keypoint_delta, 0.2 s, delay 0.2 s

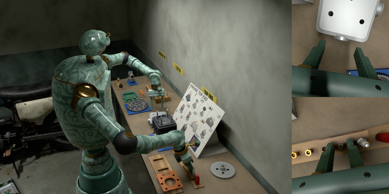R 167 935 1049, 36 93 9, 27 -1 -96, 26. L 26 897 1638, 1 96 -26, -100 1 -3, 58. Base. Camera 976, -3 45 89, 100 6 0

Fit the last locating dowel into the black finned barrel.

R500505500501499499501499499 L500500500 B500500500
